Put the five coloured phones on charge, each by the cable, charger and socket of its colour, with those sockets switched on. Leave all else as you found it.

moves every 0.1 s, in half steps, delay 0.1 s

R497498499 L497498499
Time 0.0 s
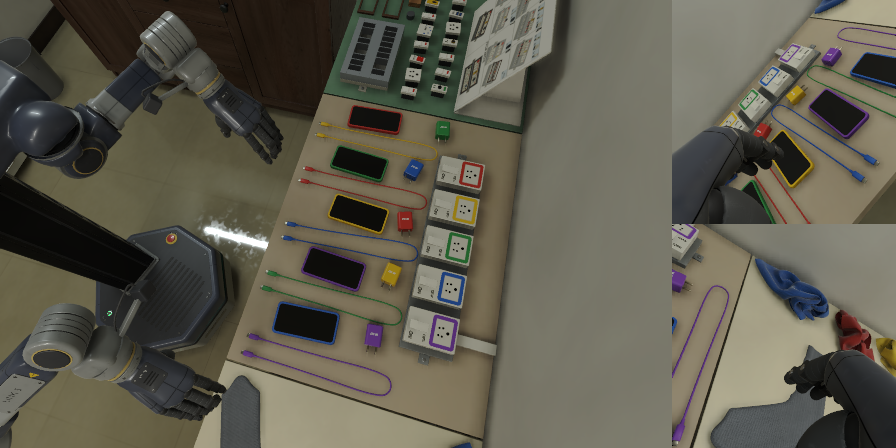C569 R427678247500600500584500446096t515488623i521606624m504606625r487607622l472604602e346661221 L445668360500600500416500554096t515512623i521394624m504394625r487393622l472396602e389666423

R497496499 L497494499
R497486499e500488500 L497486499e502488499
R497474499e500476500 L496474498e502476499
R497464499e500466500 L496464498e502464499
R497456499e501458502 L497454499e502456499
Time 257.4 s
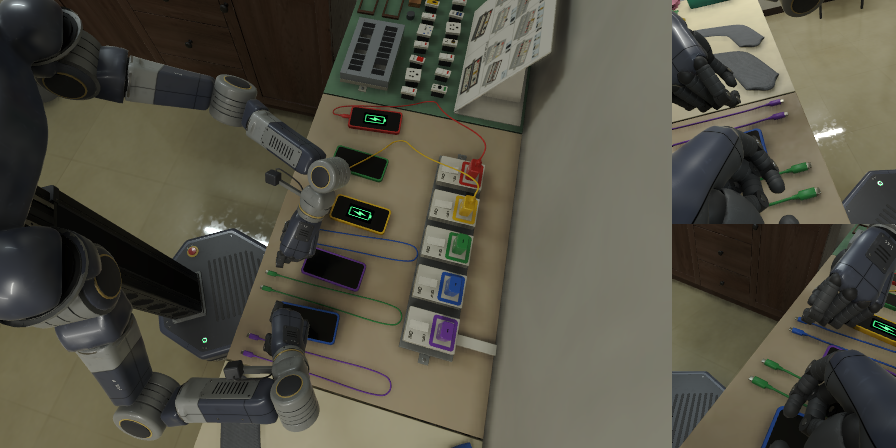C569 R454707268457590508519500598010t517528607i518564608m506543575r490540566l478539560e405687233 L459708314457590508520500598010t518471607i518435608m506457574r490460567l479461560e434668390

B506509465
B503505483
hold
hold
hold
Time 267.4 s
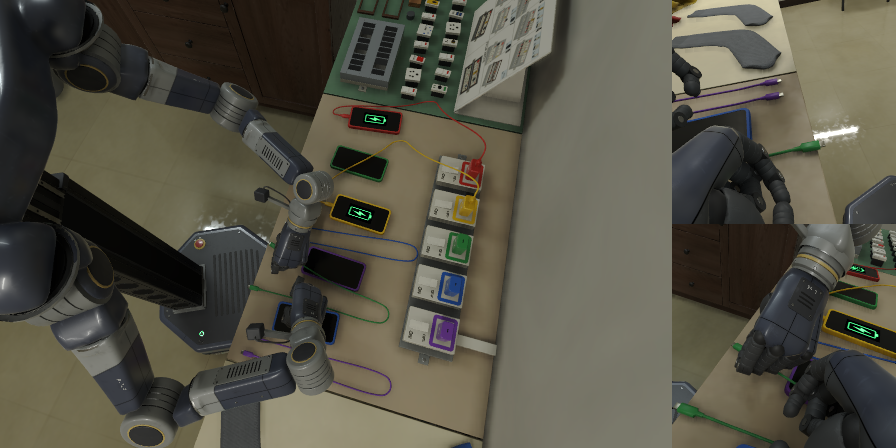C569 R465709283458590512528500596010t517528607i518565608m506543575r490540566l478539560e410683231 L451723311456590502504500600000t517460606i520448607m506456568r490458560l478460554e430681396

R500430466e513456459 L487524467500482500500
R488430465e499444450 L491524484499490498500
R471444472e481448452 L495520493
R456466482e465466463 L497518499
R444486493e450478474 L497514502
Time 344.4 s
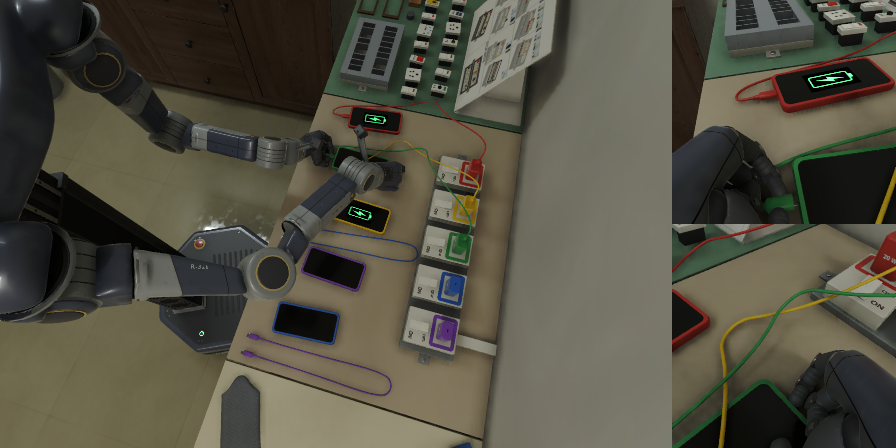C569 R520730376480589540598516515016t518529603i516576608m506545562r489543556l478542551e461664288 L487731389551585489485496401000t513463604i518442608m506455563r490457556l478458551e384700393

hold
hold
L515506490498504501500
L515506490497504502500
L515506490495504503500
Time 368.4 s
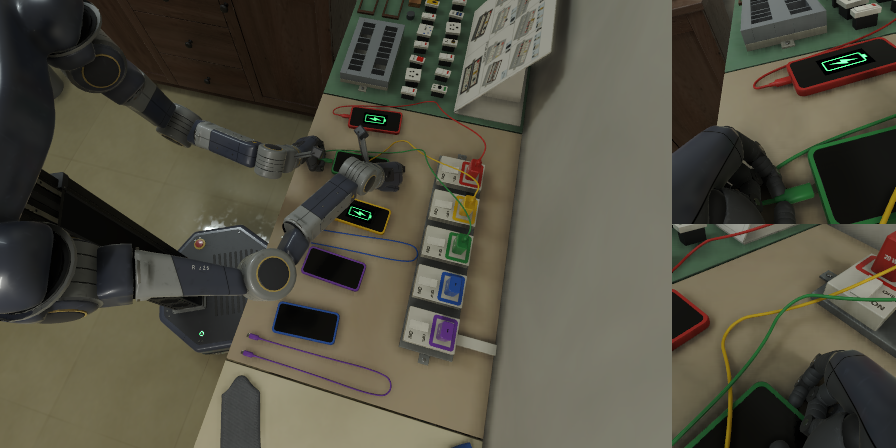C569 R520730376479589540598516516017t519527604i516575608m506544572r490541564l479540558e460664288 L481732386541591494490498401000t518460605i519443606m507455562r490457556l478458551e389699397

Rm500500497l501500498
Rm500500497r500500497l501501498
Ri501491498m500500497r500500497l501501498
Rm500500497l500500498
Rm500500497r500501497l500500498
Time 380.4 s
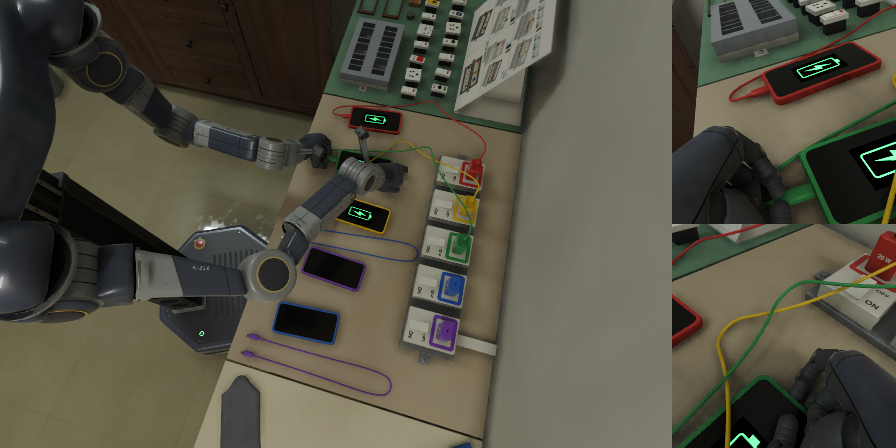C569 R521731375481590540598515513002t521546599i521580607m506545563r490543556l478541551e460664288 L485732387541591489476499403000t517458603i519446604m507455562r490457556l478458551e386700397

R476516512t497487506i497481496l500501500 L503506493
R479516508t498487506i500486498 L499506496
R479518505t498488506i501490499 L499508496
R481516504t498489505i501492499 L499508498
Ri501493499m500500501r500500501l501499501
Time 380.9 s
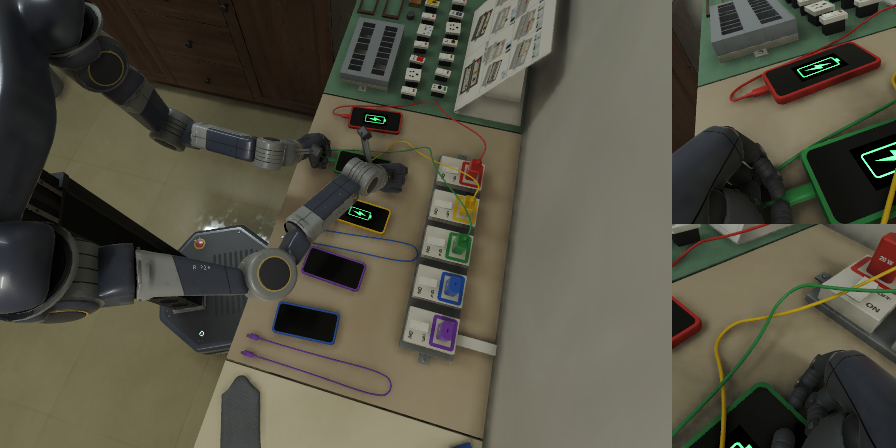C569 R522730375479589540598516515009t519535602i516574608m506545563r490543556l478542551e460664288 L484732387541590489475499403000t517458603i519446605m507455562r490457556l478458551e384700394

Rt498491504i501494499m500499502r500499502l501499502
R483518504m500499503r500499503
Ri501495499m500499504r500499503l501499503
Rt498494504m500499504r500499503
Rt498494504m500500504r500499503l500499503
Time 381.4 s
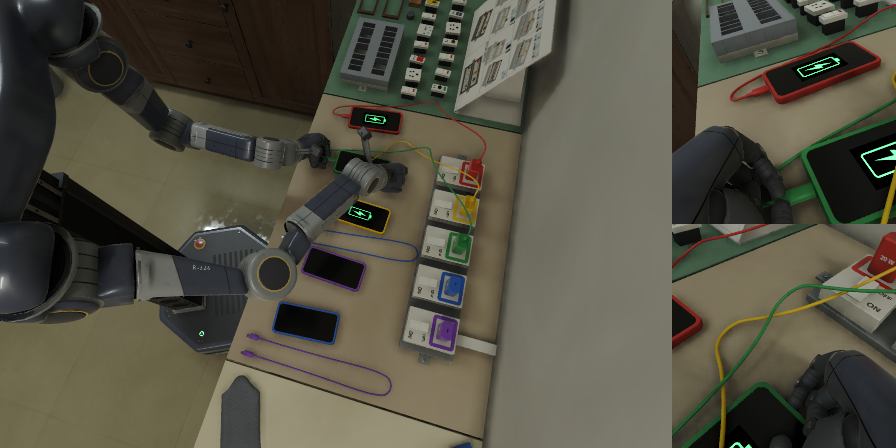C569 R522730375479589540597516515013t519530603i516574608m506544567r490542559l479541554e460664289 L484732387541591489475499403000t518459604i519446605m507455562r490457556l478458551e384700394

Rm500500503 Lt503481487
Rr500499502l500499502 Lt502488493i502511493m500500503r500501502l500501501
Rm500500502 Lt500503500i499497500m500501506r500501504l501501503
Rt498494503i501495500r500500502l501500501 Lt500514503i498486502m500503509r500504507l501502507
Rl501500501 L501506497t499516502i497484503m499501509r500502508l500501505
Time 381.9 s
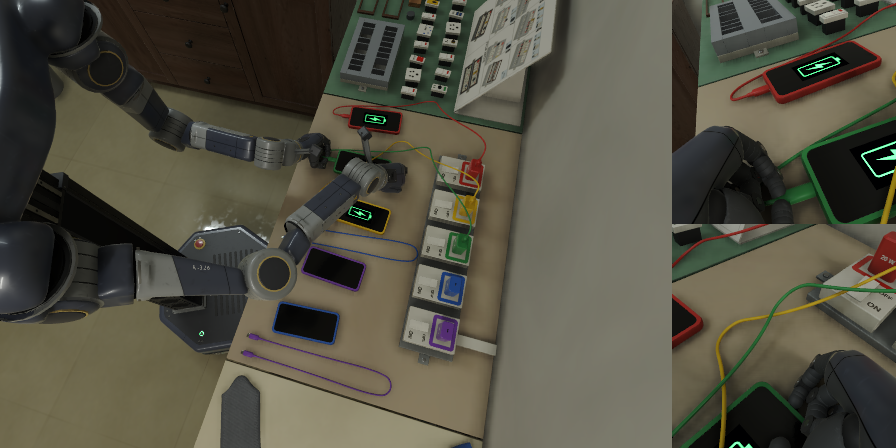C569 R521730375479589540597516515015t519529603i516574608m506544571r490540563l478539557e460664289 L484732387541591489475499403000t518459603i519444604m507456566r490458559l478459553e384700394

Rm500500501 Lt499518504i497484504l500501503
Lt499517504i498487503m500500503l500500502
Ri500498500 Lt499513503i498489503m500499501
Lr500500501l500500502
Lt498501500i500500501
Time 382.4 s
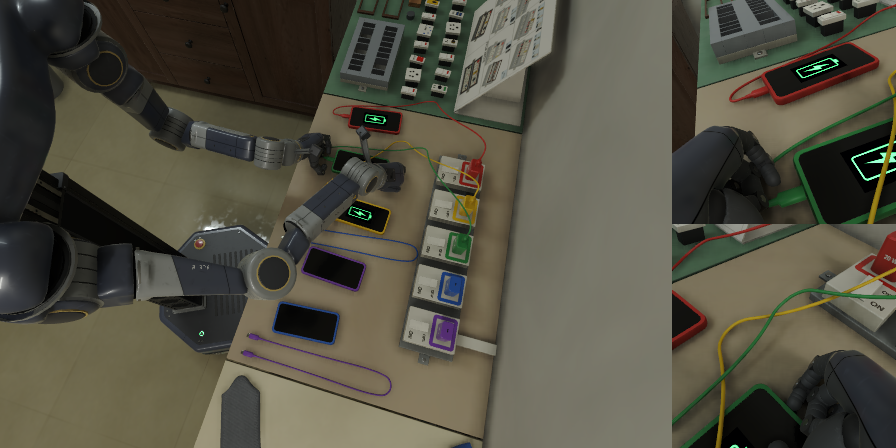C569 R521730376479589540597516516016t520526604i517572608m506544572r490541564l479539558e460664289 L484731387541591489474499403022t518479606i517428607m506457574r490460566l478460558e384700395

Lt499488497i502512497m500500498r500500498l501500499
Lt500478493i504521492m500500497r500500497l501500497
Lt501475491i504522489m500500497
Lt501482494i503515493m500500497r500500497l501500498
Lt498511503i497488506m500500502r500500502l500500502
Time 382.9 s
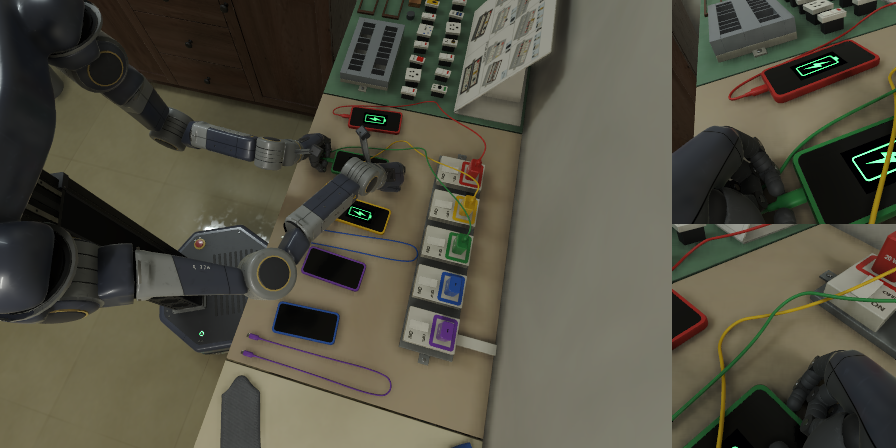C569 R521730376478589540597516516016t519526604i517571608m506544572r490541564l479539558e460664289 L484732387540591488474499403003t518466603i519440603m506456571r490460563l479461556e384700395

Lt498513503i497486506m500500504r500500502
Lt497516504i494484506m500500504
Lt498513504i496487504r500500502l500500502
Lt498509503i496490503r500500501
Lt498506502i496492503
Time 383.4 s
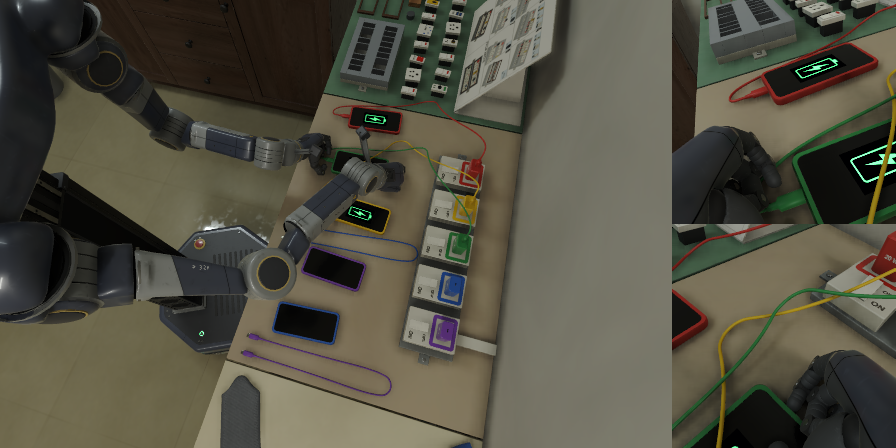C569 R521730376478589540597516516016t519526604i517571608m506544572r490541564l479539558e460664289 L484731387541591489474500403021t518479606i517429607m506456574r490460566l479461559e384700395

Li497494503
L496506501t497502501i497495503
Rl500500501 L491494501t497501501i497496503e497500502
Rt497497503i500499500m500500501r500500501 L486476505t498499500
Rt497495503i500502500m500500502r500500502l500500501 L485458506500502500500t501495499i498500501
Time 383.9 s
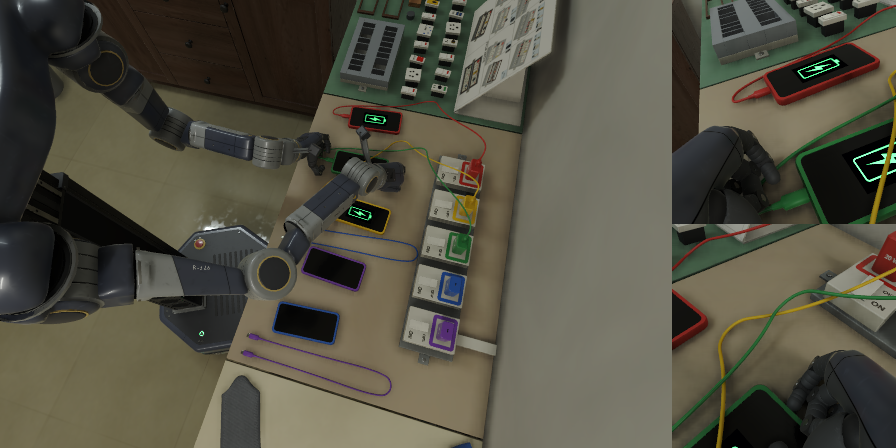C569 R521730376478589540597516516016t519526603i517571607m506544572r490541564l479539558e460664289 L483730387540591489474499403027t515482608i516424610m506456574r490460566l479461559e384700395

R493514497498498501500t497494503i499503500l500500501 L484446499500510500500t502495499i499503499
R498510497498496501500r500499501 L486448490500520500500i501506498
R505504497498492501500t496493503i499503500 L488458479500536500500i501506497
R509496496498490501500t498501502i501495500 L490468468500550500500
R515480494499490498500i501495500 L491472462499556498500t500499500
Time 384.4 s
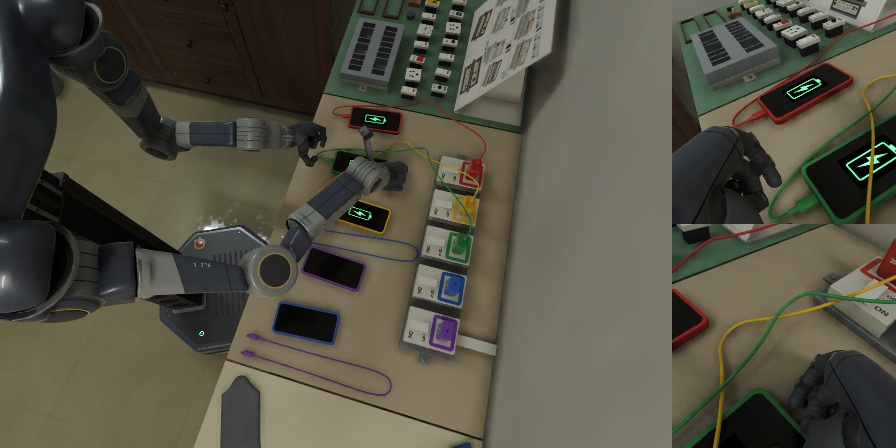C569 R522730376476589539596518520022t518521606i516574607m506544574r490540566l478539559e460663290 L479717384536591480454499411019t517476607i517430608m506456574r490460566l479461559e378701388

R520460491501490497500e513478498 L490478461501560497500
R519440482502488499500t500503500i500495500e516474481 L489484459502562499500
R516430467502484499500t500502500e515478465 L489488459502562499500
R515428444502476499500t500502500e514482449 L488492458502564499500
R512430426502468496500t500502500e509486440 L488496455499564498500
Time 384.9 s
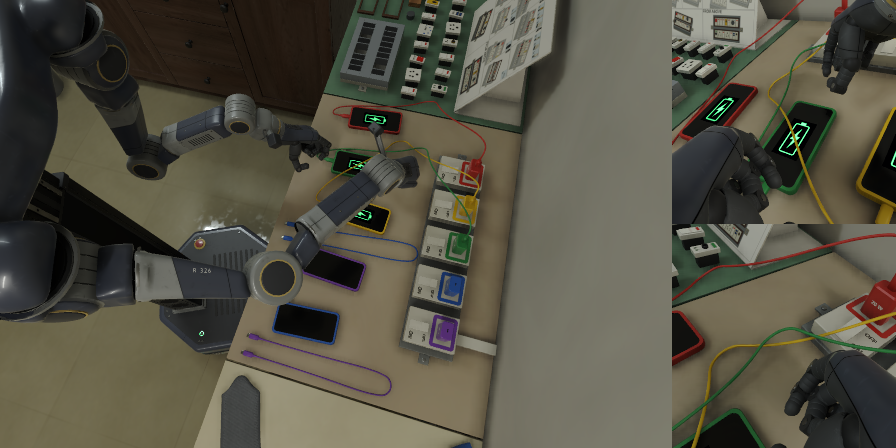C569 R527716370472589535593516532013t517526607i517566608m506544574r490540566l478539559e464658286 L476713372520591463413499451017t517476607i517430608m506456574r490460566l479461559e372701374

R506438413502462496500t500501499i500497499e503490437 L488496455499562498500
R494448407503458498500t501508496i502490496m500500498r500501498l501500498e498494438 L488496455500562500500
R474464406503458498500t500502499i500497499m499500500r500501500l501500500 L488498455500562500500
R457478406503458498500t500500501i499503501m500500501r500500501l500500501 L488496455500562500500
R446488404503460498500 L489496452500562500500
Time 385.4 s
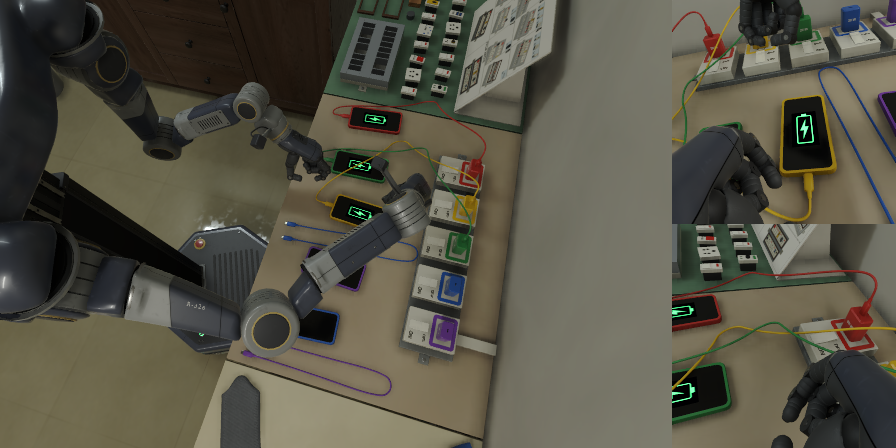C569 R525702345464590526576512564005t517532605i518560606m506544573r490541565l479539558e464657267 L473712359496591458400500509017t517476607i517430608m506456574r490460566l479461559e378701388

R440494403503460498500 L489496452497562499500
R437496402504458499500e469514438 L489496452497562499500
R436498404504458499500e470510443 L489496452498562501500
R437498405504458499500e469510451 L489494452498562501500
R435498406504458499500e469508456 L489494452498560501500
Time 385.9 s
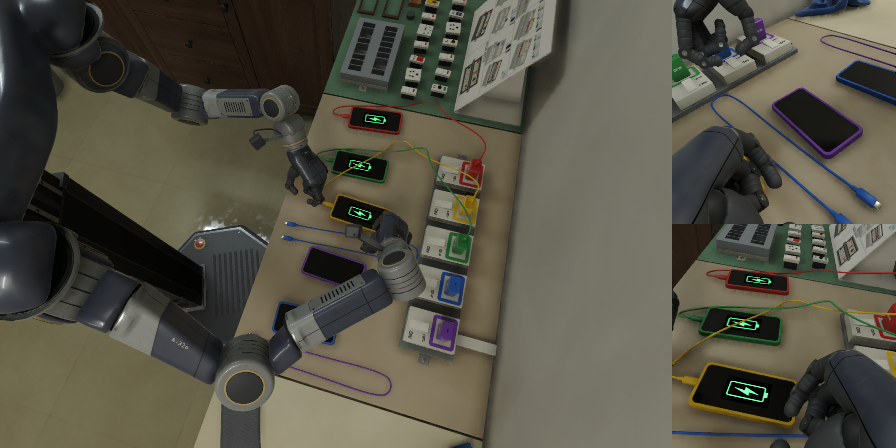C569 R508701317459590514546506589010t517529606i517565607m506544574r490540566l478539560e455662248 L469711346472591468423500564017t517476607i517430608m506456574r490460566l479461559e396695409

R431500411503458501500 L489494452498560501500
R424508419503460501500 L487492453500560500500
R413518431504460502500 L488490455499556498500
R407524443504458502500e456520472 L489492459497548499500
R408526452502460503500e457518474 L491494472498534501500
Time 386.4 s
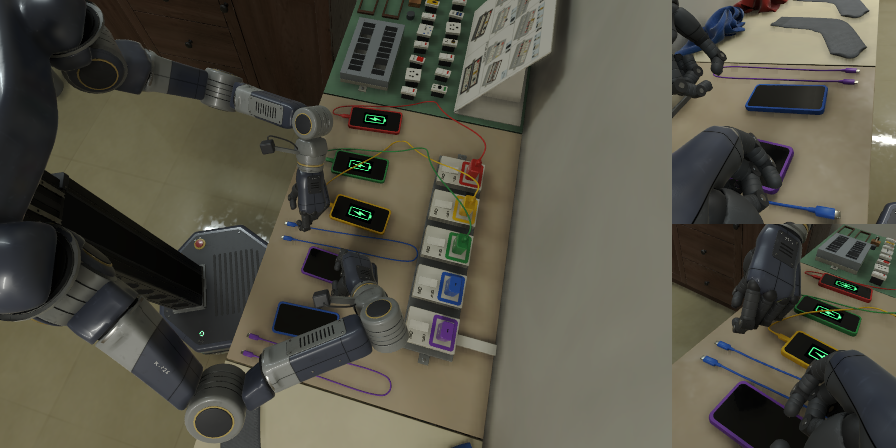C569 R488703294457590502509502600010t517529606i517565607m506544574r490540566l478539560e443667236 L466709334459590487470500595017t517476607i517430608m506456574r490460566l479461559e419684411

R417526460502466503500e461518479 L493496486500520500500
R440518473501476502500e472504481 L497498495500510500500
R464510486501486502500e487490482
R484506494e499490491
hold
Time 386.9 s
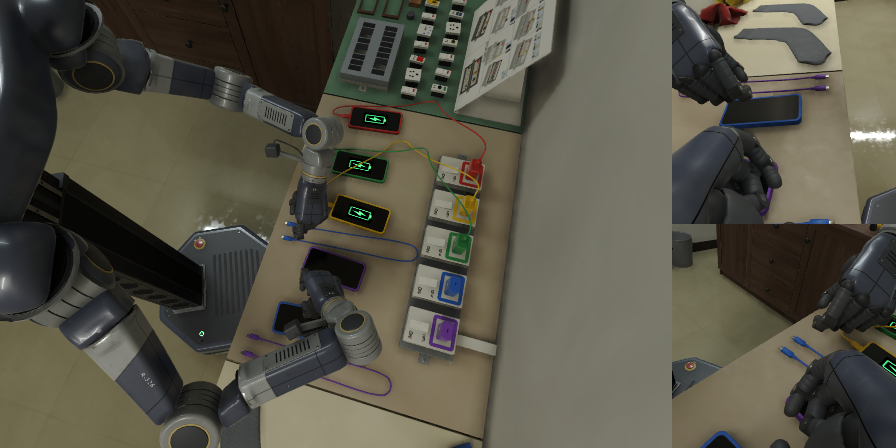C569 R472708286457590494485499599010t517529606i517565607m506544574r490540566l478539560e433669229 L465708331457590493484500599017t517476607i517430608m506456574r490460566l479461559e427679408

hold
hold
R497498502
hold
L497500502
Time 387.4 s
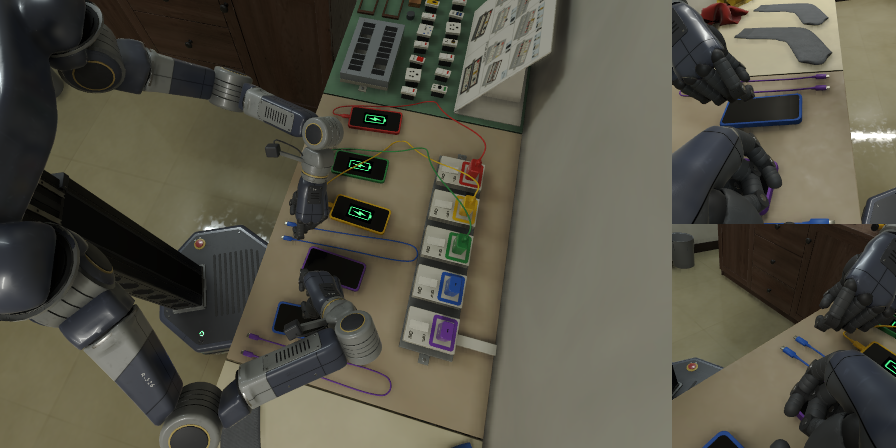C569 R472708286456590494485499599010t517529606i517565607m506544574r490540566l478539560e433669229 L465708331457590493484500599017t517476607i517430608m506456574r490460566l479461559e427679408

L495500503
hold
hold
hold
hold
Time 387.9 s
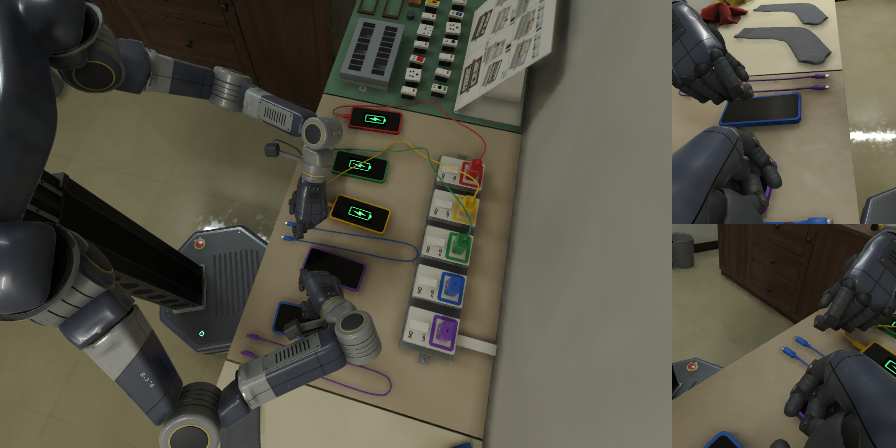C569 R472708286456590494485499599010t517529606i517565607m506544574r490540566l478539560e433669229 L464708331457590493484500599017t517476607i517430608m506456574r490460566l479461559e426680408

hold
B500500496
B500500485
B500500470
B500501455
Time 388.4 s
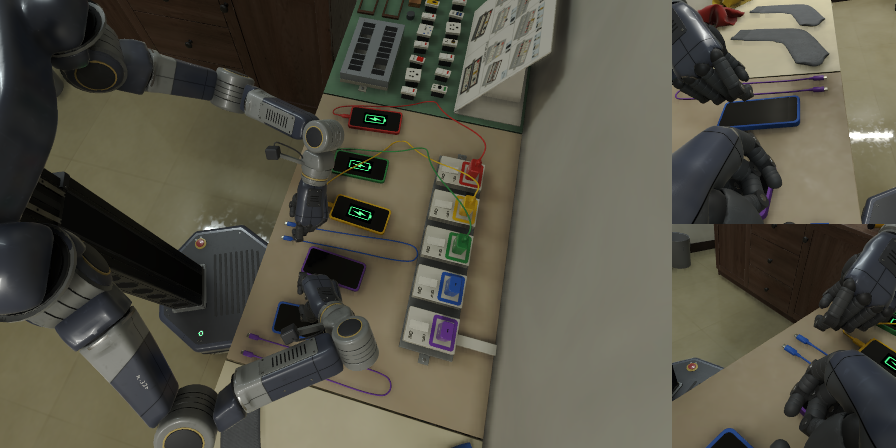C569 R469708281456590496490499599010t517529606i517565607m506544574r490540566l478539560e429669226 L465708327457590495488500599017t517476607i517430608m506456574r490460566l479461559e430680405

B501501443
B501501436
B501501433
B500501433
B500500438
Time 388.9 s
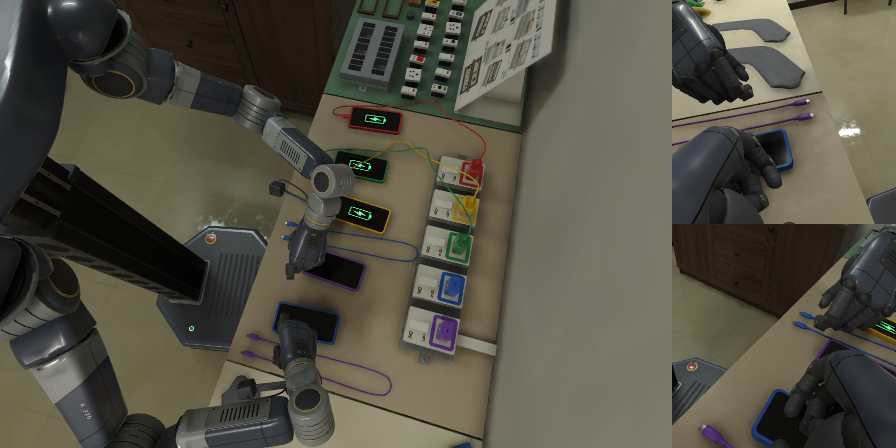C569 R457708261456590506512499599010t517529606i517565607m506544574r490540566l478539560e409669217 L463708307457590505510500599017t517476607i517430608m506456574r490460566l479461559e444680392

B500500447
B501501458
B501501472
B500500488
hold
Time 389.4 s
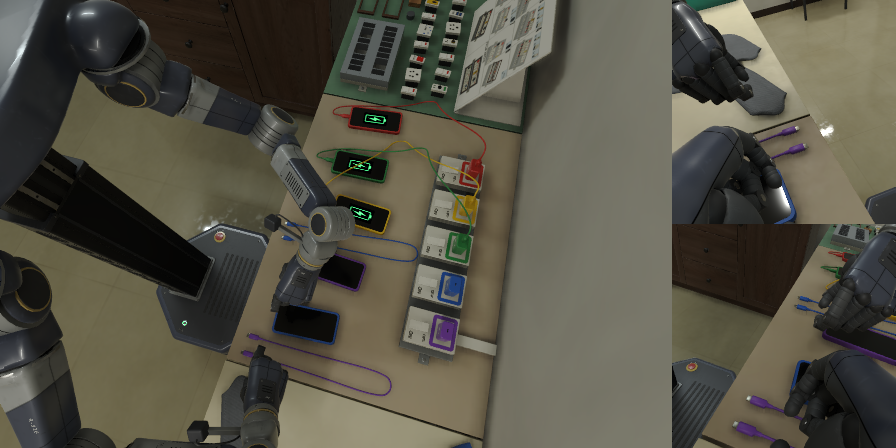C569 R445708247458590513528499596010t517529606i517565607m506544574r490540566l478539560e387669212 L458708292458590512526500596017t517476607i517430608m506456574r490460566l479461559e455680378

hold
hold
hold
hold
hold
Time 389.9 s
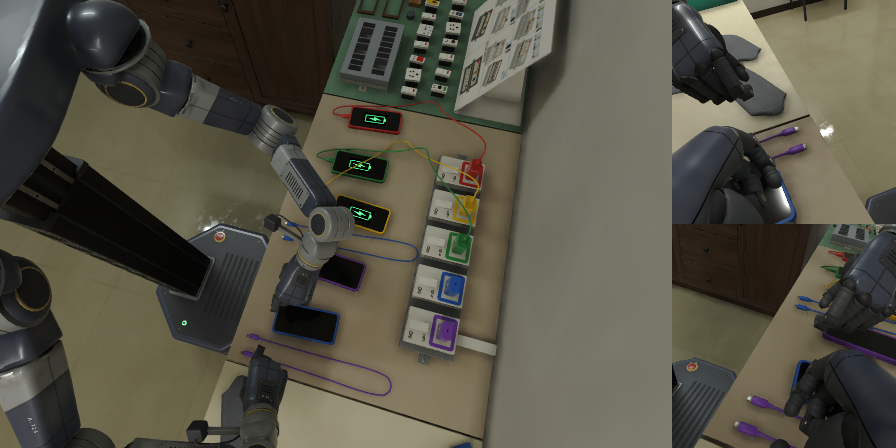C569 R445708247458590513527499596010t517529606i517565607m506544574r490540566l478539560e387669212 L458708292458590511526500597017t517476607i517430608m506456574r490460566l479461559e455680377

hold
hold
R499498506 L498510497
R500502507 L495524489
R501518512 L492540481
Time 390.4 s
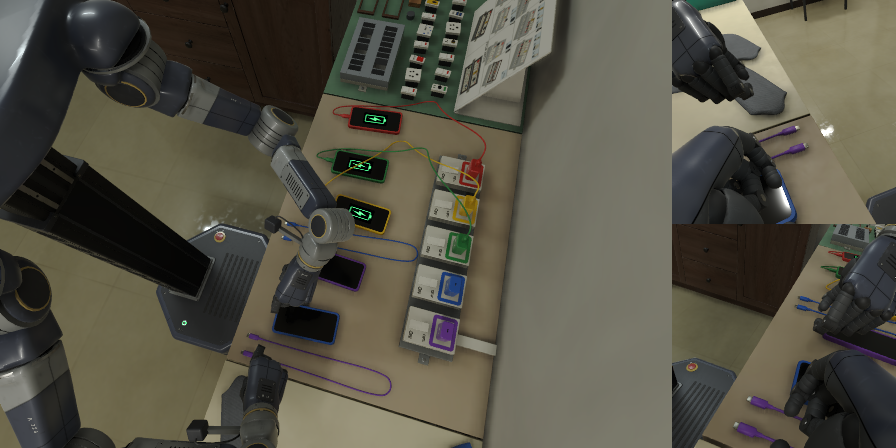C569 R445708248458590513527499596010t517529606i517565607m506544574r490540566l478539560e387669212 L458710291458590511526500597017t517476607i517430608m506456574r490460566l479461559e455680377

R501538516 L491550477500502500500
R501554516 L492544481
R500560514497500499500 L494530487
R500548510 L497514495
R499530506
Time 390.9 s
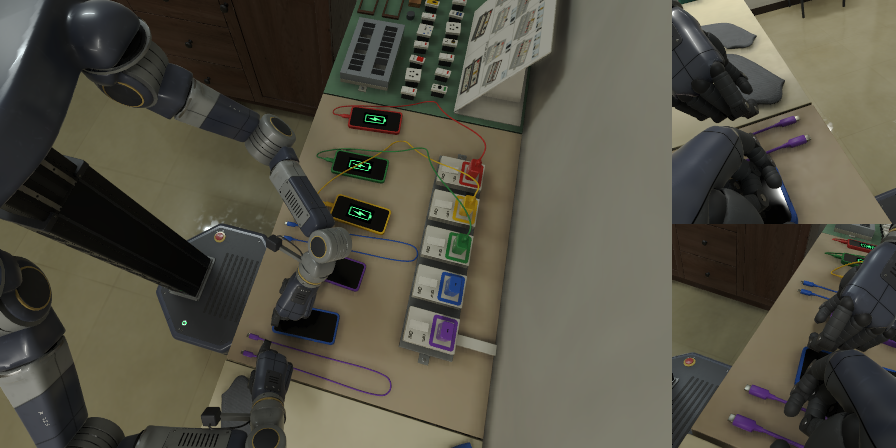C569 R446721251458590512527500596010t517529606i517565607m506544574r490540566l478539560e388674216 L456721286458590512527500596017t517476607i517430608m506456574r490460566l479461559e453682372

hold
R499502503 L498498501
hold
hold
hold
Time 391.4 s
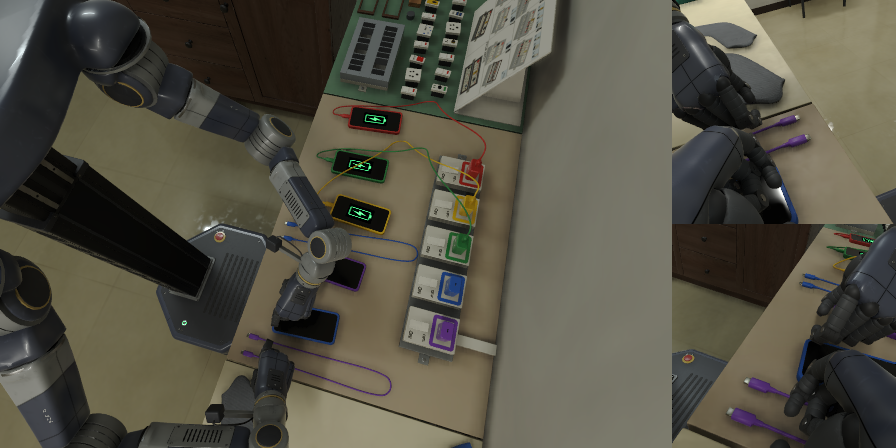C569 R446723251458590512527500596010t517529606i517565607m506544574r490540566l478539560e388675217 L456721286458590512527500596017t517476607i517430608m506456574r490460566l479461559e453682372

hold
hold
R498498504
hold
R499500503
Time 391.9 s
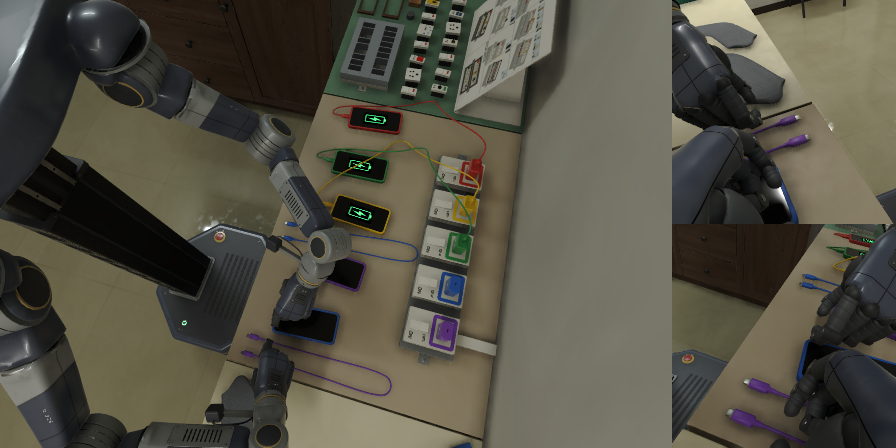C569 R446723252458590512527500596010t517529606i517565607m506544574r490540566l478539560e388675217 L456721286458590512527500596017t517476607i517430608m506456574r490460566l479461559e453682372

hold
hold
hold
hold
hold
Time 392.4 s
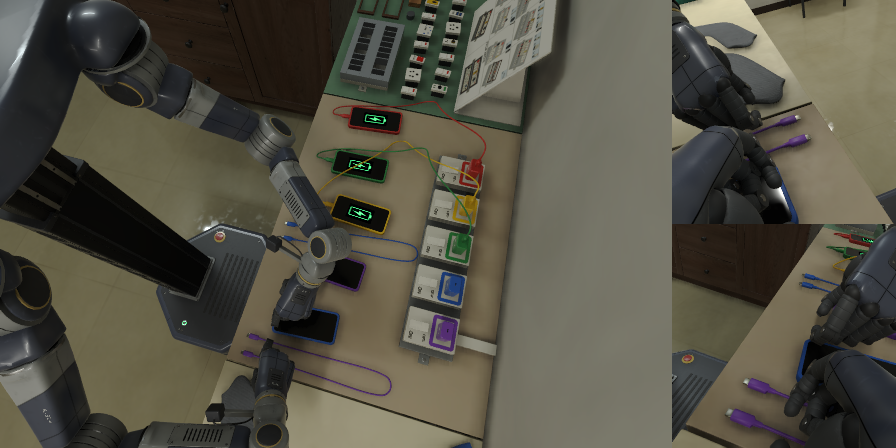C569 R446723252458590512528500596010t517529606i517565607m506544574r490540566l478539560e388675217 L456721286458590512527500596017t517476607i517430608m506456574r490460566l479461559e453682372

hold
hold
hold
hold
hold
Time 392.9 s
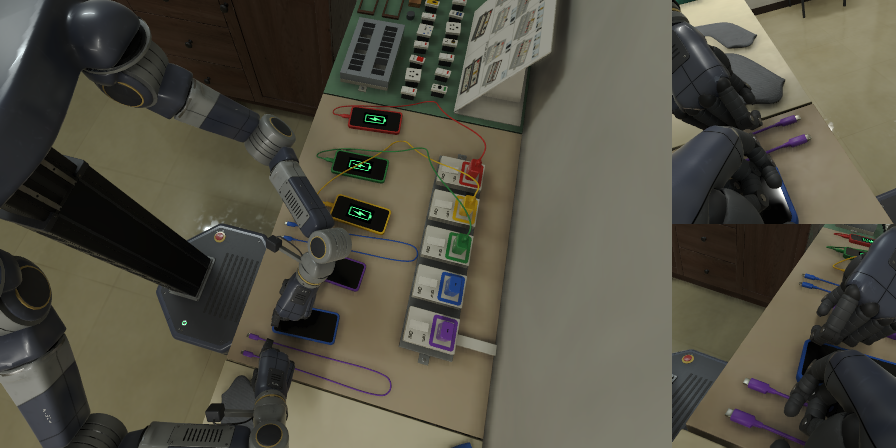C569 R446723252458590512527500596010t517529606i517565607m506544574r490540566l478539560e388675217 L456721286458590512527500596017t517476607i517430608m506456574r490460566l479461559e453682372

hold
hold
hold
hold
hold
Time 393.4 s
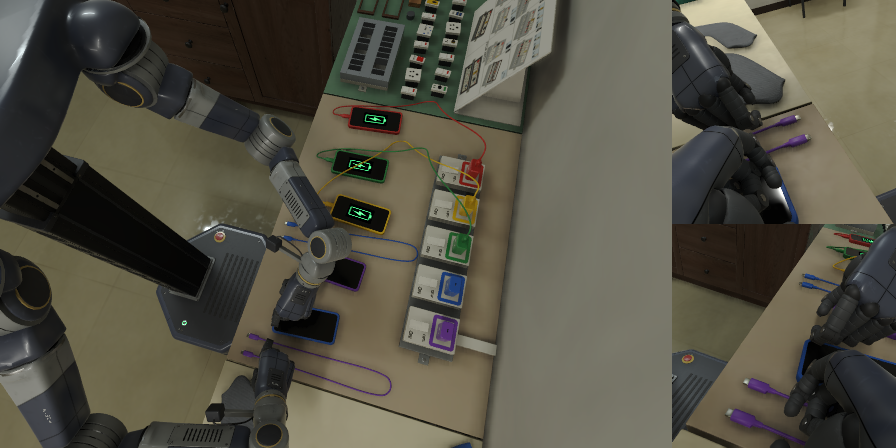C569 R446723252458590512527500596010t517529606i517565607m506544574r490540566l478539560e388675217 L456721286458590512527500596017t517476607i517430608m506456574r490460566l479461559e453682372

hold
hold
hold
hold
R497498502
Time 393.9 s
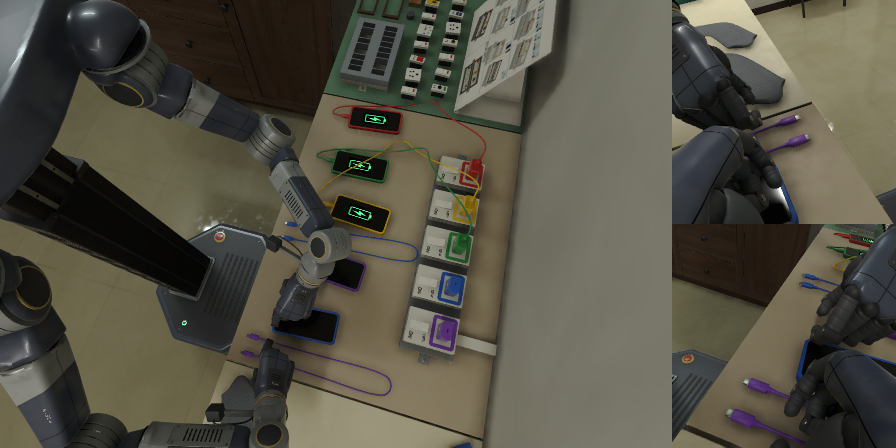C569 R446723252458590512527500596010t517529606i517565607m506544574r490540566l478539560e388675217 L456721286458590512527500596017t517476607i517430608m506456574r490460566l479461559e453682372

R492502506e495498496
R484506511499502498500
R473512517
R463518523501502497500
R467522523499502496500
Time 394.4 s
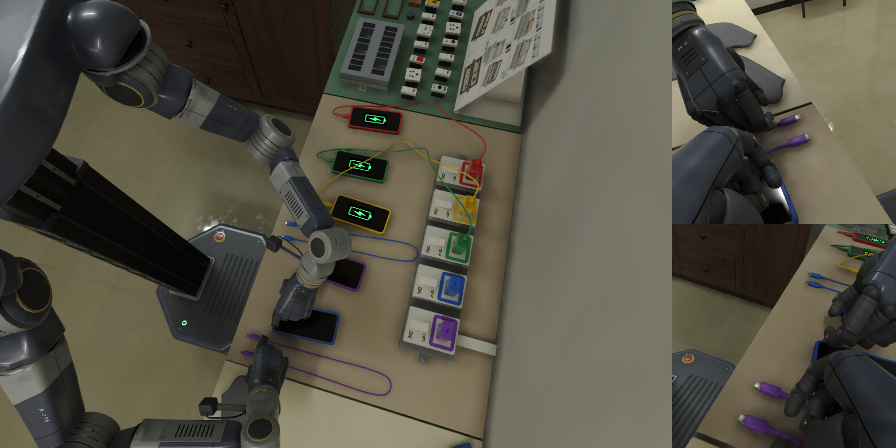C569 R442726254459590512528500596010t517529606i517565607m506544574r490540566l478539560e384676217 L456721286458590512527500596017t517476607i517430608m506456574r490460566l479461559e453682372

R478522518
R488520508
R497518502
R498512501
R498512501t500504500i500497501
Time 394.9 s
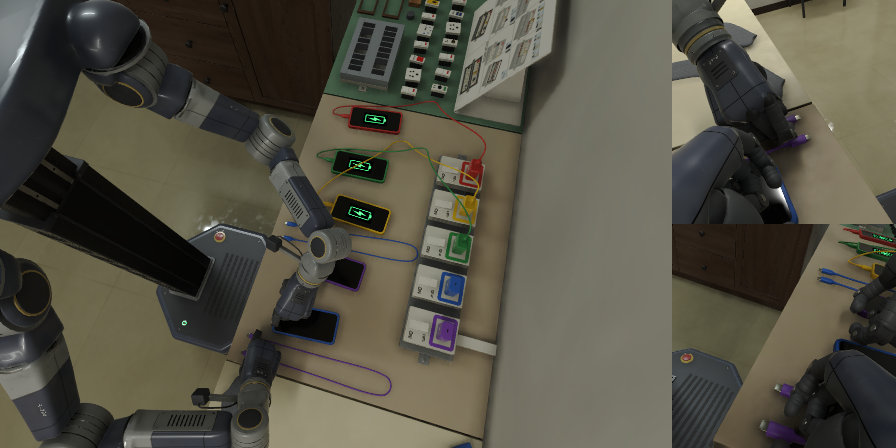C569 R438730257461591513529499596010t517529606i518565607m506544574r490540566l478539560e378680220 L456721286458590512527500596017t517476607i517430608m506456574r490460566l479461559e453682372

Rt500505500i500497501
hold
Ri500497501
Ri500497501
Rt500501500i500497501
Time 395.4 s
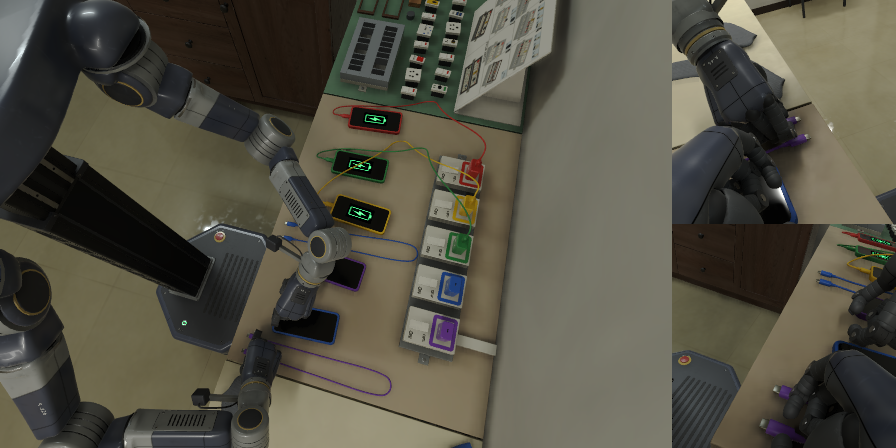C569 R438731258461591514529498596004t517534606i518562607m506544574r490540566l478539560e378681221 L456721286458590512527500596017t517476607i517430608m506456574r490460566l479461559e453682372

Rt500502500i500496501
Rt500502500
Rt500503500i500496501
Ri500496500
Rt500498500i499501501
